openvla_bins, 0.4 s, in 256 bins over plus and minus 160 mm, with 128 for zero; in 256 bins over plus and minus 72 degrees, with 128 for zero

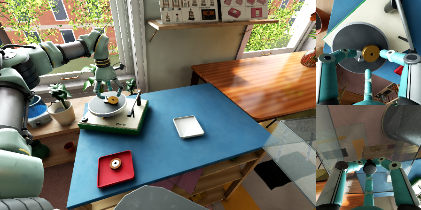R 456 107 236, 1 79 62, -91 -25 32, 15, tips 0 -13 144, 14 10 144, -13 10 145. L -233 -54 688, 0 78 62, 98 13 -16, 61, tips 0 38 141, 33 -20 141, -34 -20 141. Base. Head 24 38. Camera 533, 0 -79 -62

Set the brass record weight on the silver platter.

128 128 128 128 128 128 75 128 128 128 128 128 128 128 128 128 129 129 128 128 130 130 113 128 128 128 129 128 128 128 128 128 128 128 128 128 128
